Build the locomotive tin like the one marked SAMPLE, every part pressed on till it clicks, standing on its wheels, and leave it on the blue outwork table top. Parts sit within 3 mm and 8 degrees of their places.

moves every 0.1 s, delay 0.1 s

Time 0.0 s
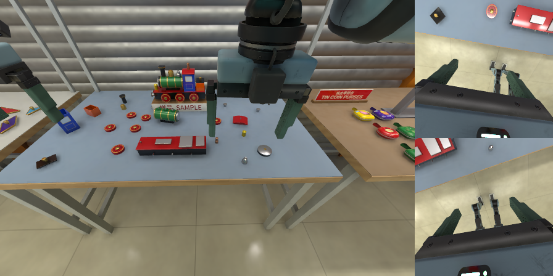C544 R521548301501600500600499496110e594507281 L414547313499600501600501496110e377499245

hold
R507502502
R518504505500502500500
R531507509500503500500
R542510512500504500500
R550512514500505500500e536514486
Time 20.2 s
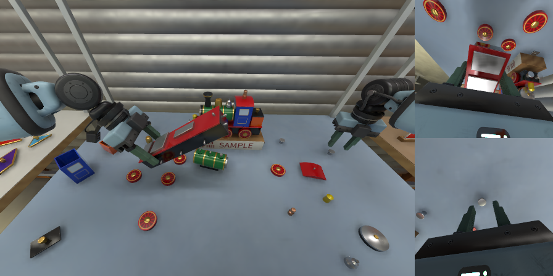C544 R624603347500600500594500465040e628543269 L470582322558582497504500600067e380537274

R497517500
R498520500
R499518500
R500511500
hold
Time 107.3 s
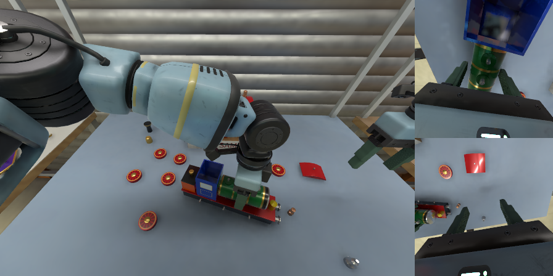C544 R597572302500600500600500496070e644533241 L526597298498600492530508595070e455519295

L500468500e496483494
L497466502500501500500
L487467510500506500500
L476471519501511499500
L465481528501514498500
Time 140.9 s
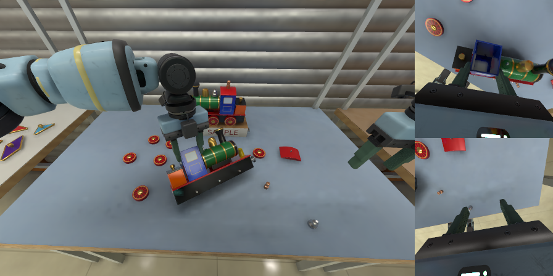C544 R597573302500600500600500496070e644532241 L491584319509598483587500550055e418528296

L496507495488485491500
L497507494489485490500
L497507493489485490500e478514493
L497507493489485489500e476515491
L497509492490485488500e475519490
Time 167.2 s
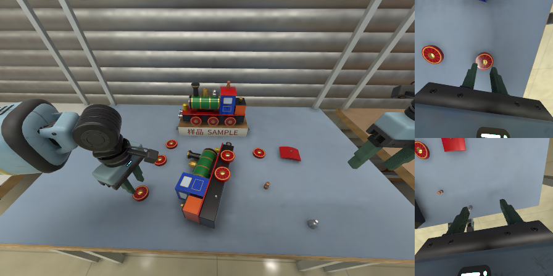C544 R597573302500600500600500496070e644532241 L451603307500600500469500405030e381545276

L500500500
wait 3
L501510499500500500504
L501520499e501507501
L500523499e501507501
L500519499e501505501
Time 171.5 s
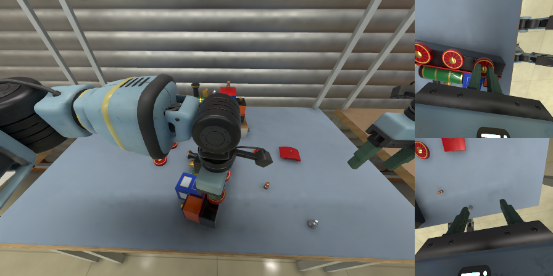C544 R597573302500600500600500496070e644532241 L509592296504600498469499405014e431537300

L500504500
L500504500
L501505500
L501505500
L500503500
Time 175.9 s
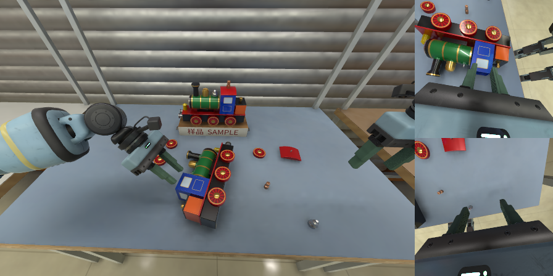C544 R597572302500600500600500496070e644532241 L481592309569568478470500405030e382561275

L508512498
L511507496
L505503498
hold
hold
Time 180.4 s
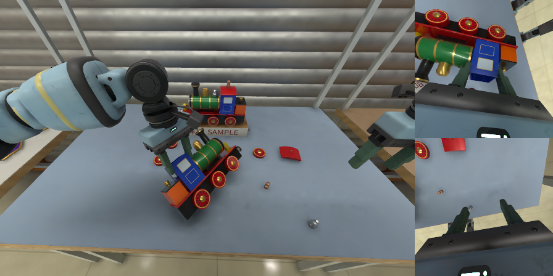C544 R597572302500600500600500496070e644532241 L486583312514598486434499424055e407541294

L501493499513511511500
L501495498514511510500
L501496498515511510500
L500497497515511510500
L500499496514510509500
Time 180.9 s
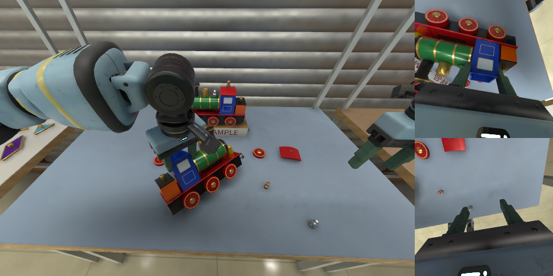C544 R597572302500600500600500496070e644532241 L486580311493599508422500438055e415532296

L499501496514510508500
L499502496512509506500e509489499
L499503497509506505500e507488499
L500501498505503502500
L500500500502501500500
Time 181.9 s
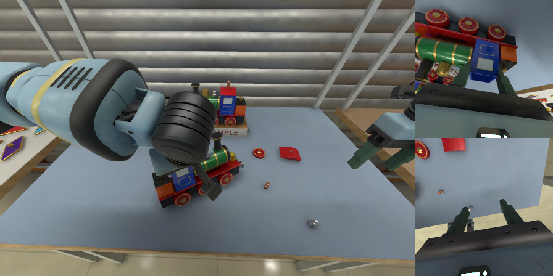C544 R597573302500600500600500496070e644532241 L486582309480590538411499454055e421526296

hold
L500505499500501500500
L500510499500501501500
L501508499
L501503500500500500500
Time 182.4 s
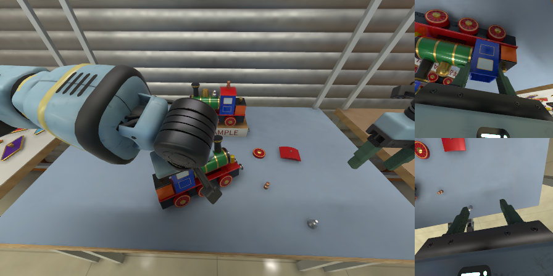C544 R597573302500600500600500496070e644532241 L486584309479590538411498455055e422527297

L500502499
hold
hold
L500502500498500501515
L500501500
hold
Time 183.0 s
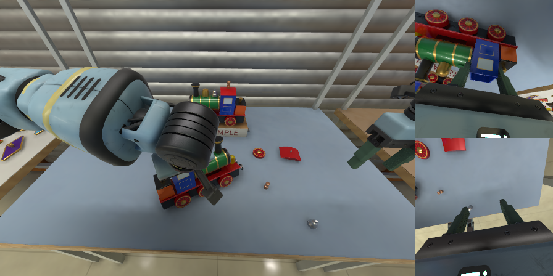C544 R597573302500600500600500496070e644532241 L486585309479590538411498455065e422527297

hold
hold
hold
L502489495e503487497
L504480491500499499500e504476494
L504481492499492495500e500477493
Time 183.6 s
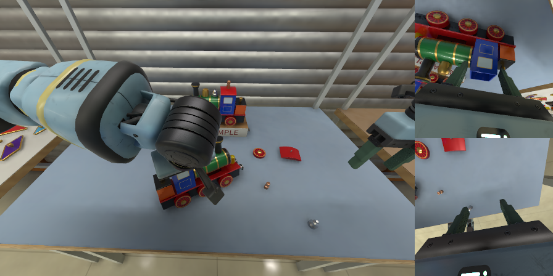C544 R597572302500600500600500496070e644531241 L487581307479590537411498455070e423525296

L503487496497483491500e495490496
L500491500495477488500e490498497
L499493502494474487500
L498493504494473488500
L498495506493473489500
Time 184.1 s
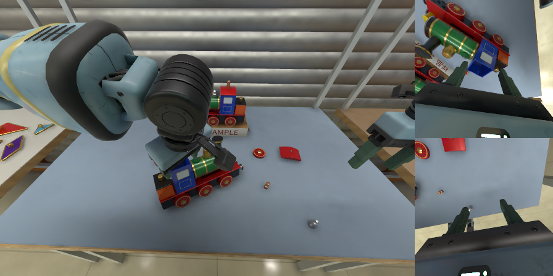C544 R597572302500600500600500496070e644532241 L487575306485596524434508425070e420519294

L497497507493473490500
L497499507492472491500
L497499507492472492500
L497499508491472493500e491504498
L496500508490473495500e493502498
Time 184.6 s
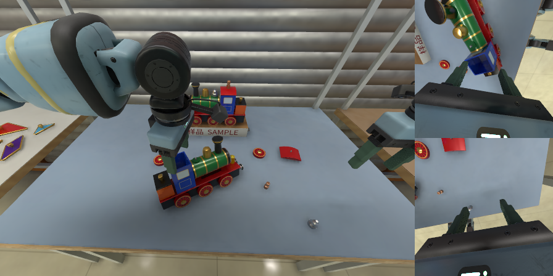C544 R597572302500600500600500496070e644532241 L486574310496600504482503402070e414524293

L496501508490472496500
L497501507490472497500
L497501507489472498500
L496501507488472499500
L496501507488473500500
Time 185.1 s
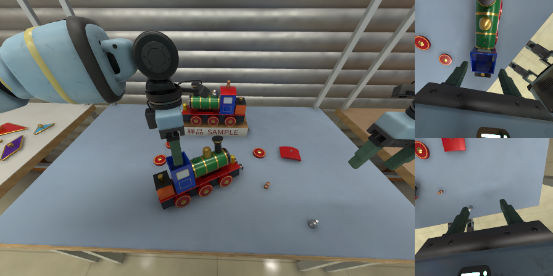C544 R597572302500600500600500496070e644532241 L484574314506598483535483408070e411526293

L496501508488473501500e499502500
L497501508487473502500e502500501
L497501507486474503500
L497502507486475505500
L496502507485475506500
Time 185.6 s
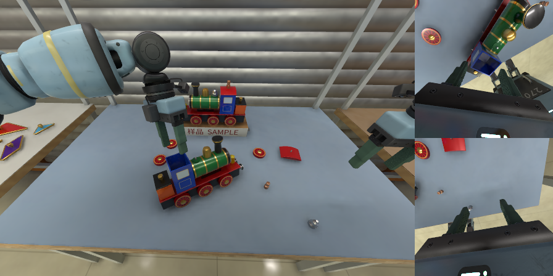C544 R597572302500600500600500496070e644532241 L482574318516592464575465443070e411529293

L496502507485475506500
L496502508485476507500
L497502508484476509500
L497502507483477510500
L497503507483478510500
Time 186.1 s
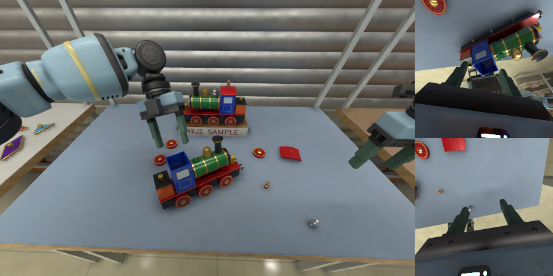C544 R597572302500600500600500496070e644532241 L480575322524581447595468495070e414532295

L497503507482479511500
L497503506482480512500
L498504504483481512500
L500506501485484511500
L503510494490490507500
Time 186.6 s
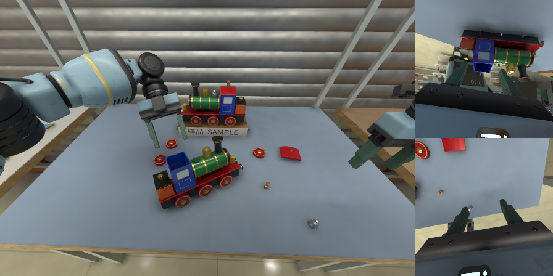C544 R597572302500600500600500496070e644532241 L478577325531568434593491535070e419537297

L505512488
L503508490
L501503496
hold
hold
hold
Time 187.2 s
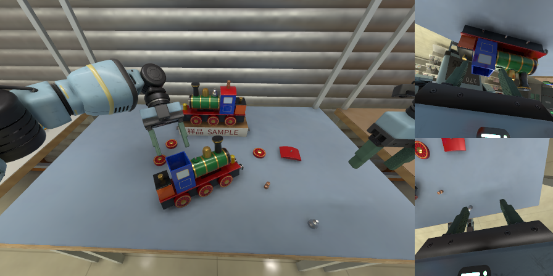C544 R597572302500600500600500496070e644532241 L480581322533564431590500543070e418540297

L502505494e497498499
L505511488501499500500
L506512487
L505511489
L503506493
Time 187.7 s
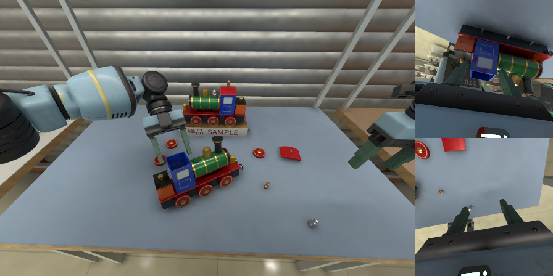C544 R597572302500600500600500496070e644532241 L482585317534565432590500544070e415540297

hold
L500500500
hold
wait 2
L500500500500500500460
L500500500500500500460
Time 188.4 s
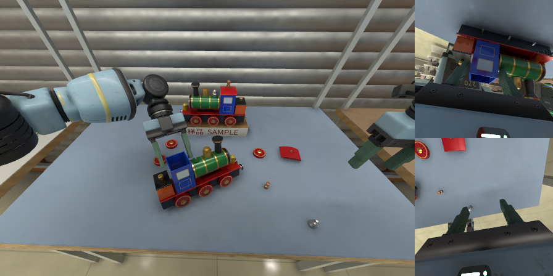C544 R597572302500600500600500496070e644532241 L482587316534565432590500544070e414541296

L500500500500500500460
L500500500500500500460
L500500500500500500490
L500500500500500500490
L500500500500500500490
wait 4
L501491501501502501500
L503482501504505502500
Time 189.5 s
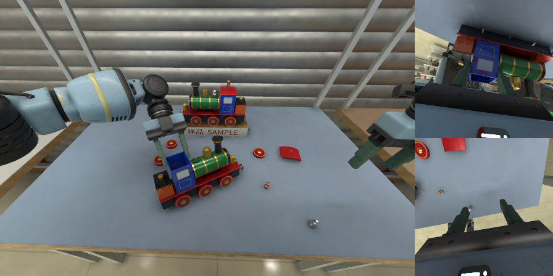C544 R597572302500600500600500496070e644532241 L482586316533565432590500544055e414541296

L506479501508509503500
L508482501510513503500
L508485501512515502500
L508488501513515502500e515480500
L507490500513515502500e513480499
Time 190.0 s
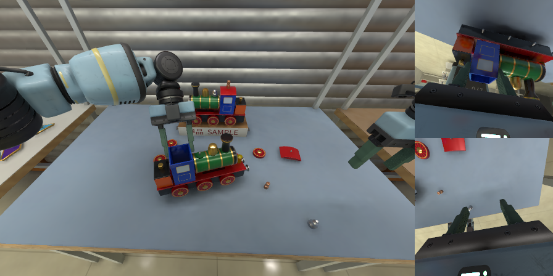C544 R597572302500600500600500496070e644532241 L486577317514579440597501524055e421532297

L507491499512515501500e511484499
L506493500513515499500e507487499
L506495500513516499500e504487497
L506495499513516498500
L506496499513515498500
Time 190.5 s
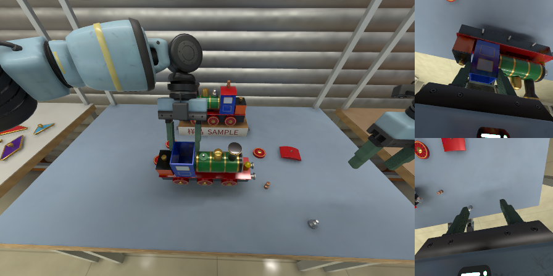C544 R597572302500600500600500496070e644532241 L489574317497592461600500494055e426523296

L504498500512514497500
L504498500512515496500
L503499500513515495500
L503499500513515495500
L503501500512515494500e488494495
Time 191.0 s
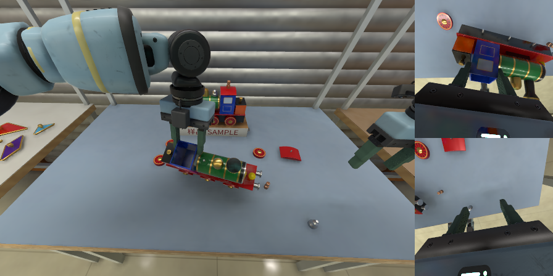C544 R597572302500600500600500496070e644532241 L491574317495599487594500466055e424519295

L503501500511516493500
L502502501511515493500
L502503501511515492500
L502504502511515491500
L502504502510515490500
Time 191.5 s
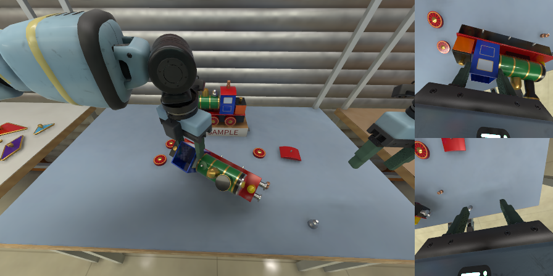C544 R597572302500600500600500496070e644532241 L493575317507599509580500440055e416518292

L502504503509515490500
L502506504509515490500
L503506504509515489500
L503507504508515488500e477517493
L503507505507515488500e480517493
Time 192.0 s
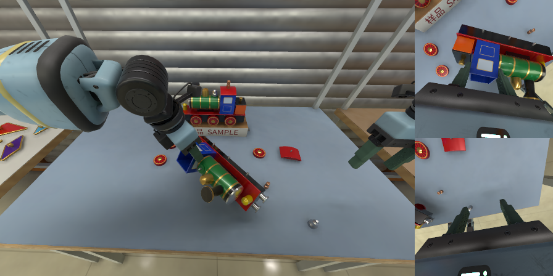C544 R597572302500600500600500496070e644532241 L494579319530593522560500420055e405526290

L503509506506515487500e481520493
L504509507506515486500
L505510507505515486500
L505512507505515487500
L506511508504514486500
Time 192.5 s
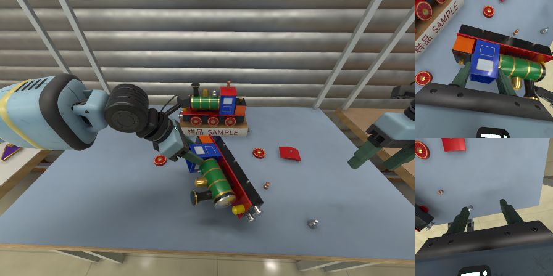C544 R597573302500600500600500496070e644532241 L496585323556580519534499406055e394538286

L507512508503514485500
L507514508502515485500
L508516507502514486500
L509517507501513486500
L508516506501511488500
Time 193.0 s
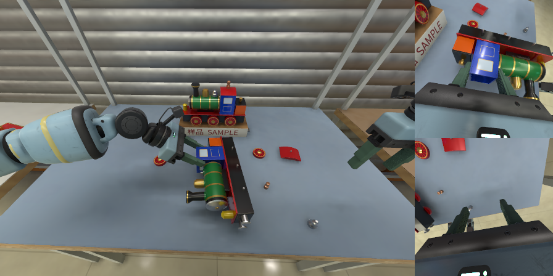C544 R597573302500600500600500496070e644532241 L500594328578562504506499400055e392555284

L506513505500508491500
L504507502500504495500
hold
hold
hold
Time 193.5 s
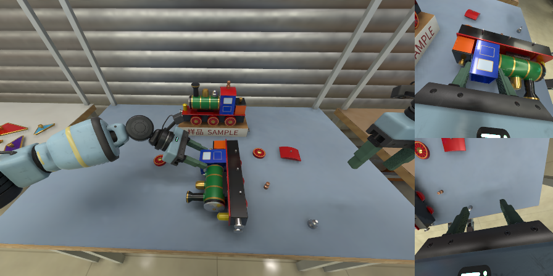C544 R597573302500600500600500496070e644532241 L502598329584554497496500400055e395566285

L500499500499501499500
hold
L500499499
hold
hold
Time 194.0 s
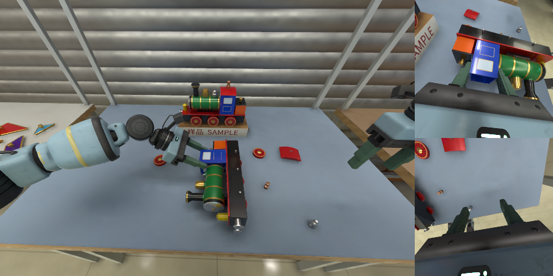C544 R597573302500600500600500496070e644532241 L502598329584554496495500400055e396566285

L500505499500501498500
L501510499e501505500
L501509499
L500503499
L499502499
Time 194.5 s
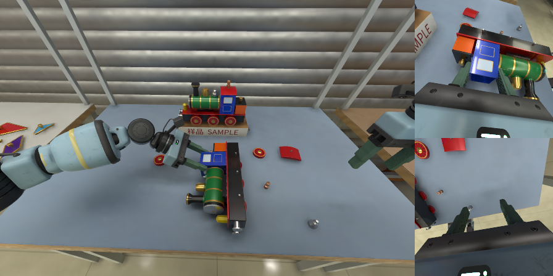C544 R597572302500600500600500496070e644532241 L502601329585553496494501400055e396567284

hold
hold
L500501499500501501515
L500500499
hold
hold
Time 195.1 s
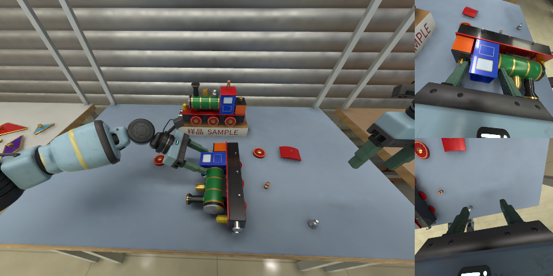C544 R597572302500600500600500496070e644532241 L502601329584553495494501400070e396567284

hold
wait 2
L491494501
L482489502500500501500
L475490503500500509500
L472493504501500517500
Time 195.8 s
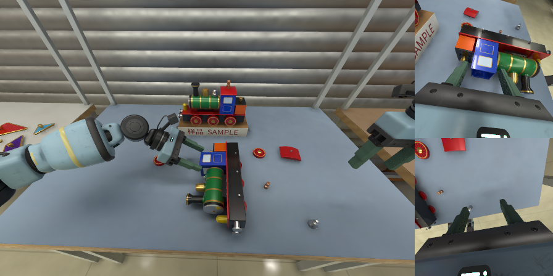C544 R597572302500600500600500496070e644532241 L497598329583555495494501400070e393566283

L469496507502500523500
L465498509501500527500e502463507
L463499510501499529500
L462500510502500529500
L462500511502500529500
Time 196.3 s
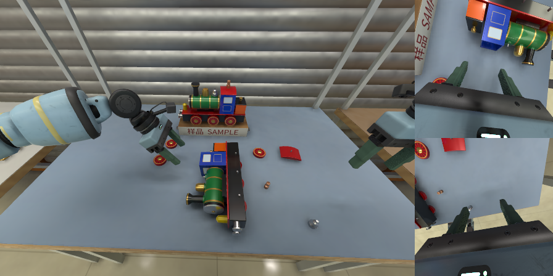C544 R597572302500600500600500496070e644532241 L479596333550587497494500400070e392548285

L462501511502500529500
L465504510502500528500e517479509
L470508508501500525500e516485508
L482513505501500516500e510495505
L493518502500500507500e505504503
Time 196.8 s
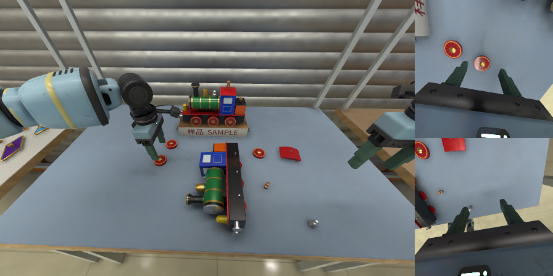C544 R597572302500600500600500496070e644531241 L460599338503600500495500400070e400537290

L499511501
L500504500
hold
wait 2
L500500500500500500464
hold
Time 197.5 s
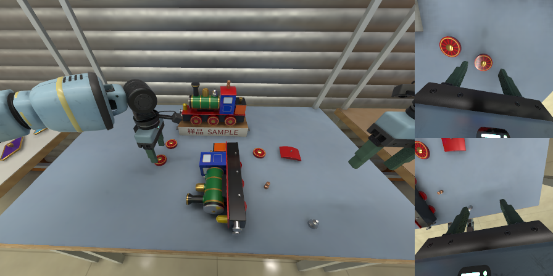C544 R597572302500600500600500496070e644532241 L460603338500600500495500400070e401539291

hold
hold
hold
hold
L500505500
L499514500
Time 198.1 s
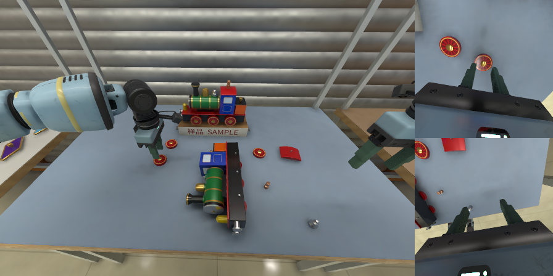C544 R597572302500600500600500496070e644532241 L460603338500600500495500400034e401538291

L498521500
L498521500
L499515499
L499507499
hold
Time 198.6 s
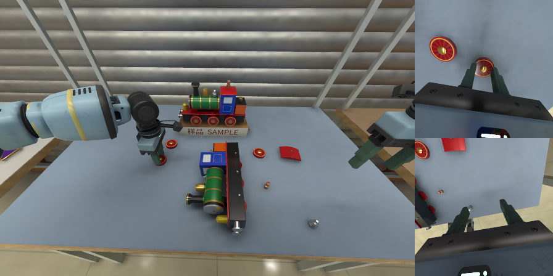C544 R597572302500600500600500496070e644532241 L459611338500600500495500400034e401543291

hold
hold
L500502500500500500466
hold
hold
hold
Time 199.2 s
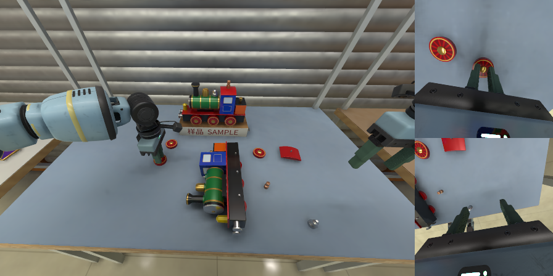C544 R597572302500600500600500496070e644532241 L459611339500600500495500400015e401543291

hold
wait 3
L504491497
L511480493e503488501
L525473484500500499500e508483503
L537472474499501498500
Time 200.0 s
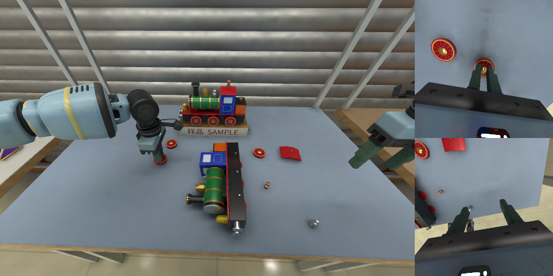C544 R597572302500600500600500496070e644532241 L461607337500600500495500400014e401541291

L544474470
L546476468499501498500
Re500501500 L548477468e525485508
L547478468500500498500e528485508
L548480467500501498500e532487508
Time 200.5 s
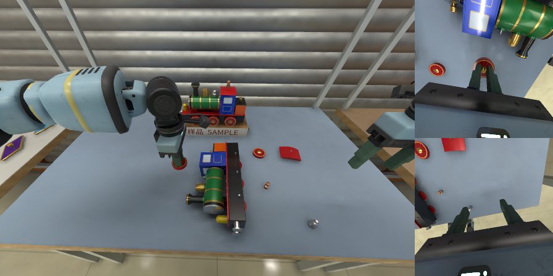C544 R597572302500600500600500496070e644532241 L484594321503600500494500400014e411533295

L548481467499501497500e534488507
L548483467e538489506
L548487467500501498500e540489504
L548493468500501498500e541493503
L543501472500500498500e539499502
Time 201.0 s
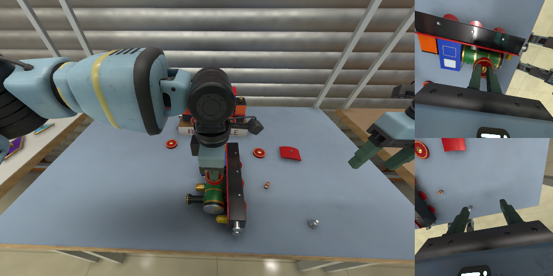C544 R597572302500600500600500496070e644531241 L511584303507600499492500400014e431526298

L527512482500500498500e524506502
L511519493e509509502
L502513499
L500505500
L500501500
